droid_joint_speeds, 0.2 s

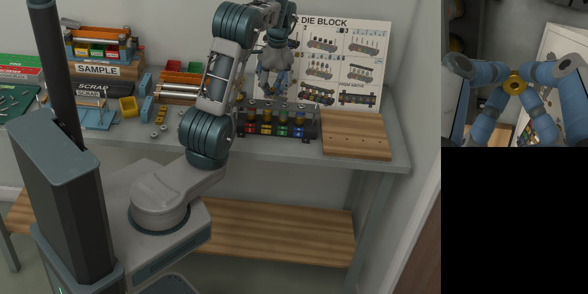R joints -5 -16 22 90 0 67 11, 612 158 97, 1 0 -100, 99 16 1, 21, tips 0 -20 156, 20 0 157, 0 21 157, -21 0 157. Torso joints 544. Base. Camera -379 -703 963, 51 56 -65, 76 -65 3

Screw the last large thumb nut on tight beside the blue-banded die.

[0.31, -0.26, -0.08, -0.28, 0.07, 0.39, -1.99, 0.96, 0.000, 0.000, 0.000, 0.000, 0.000, 0.000, 0.000, 0.000, 0.000, 0.000, 0.000, 0.000, 0.000, 0.000, 0.000, 0.00]
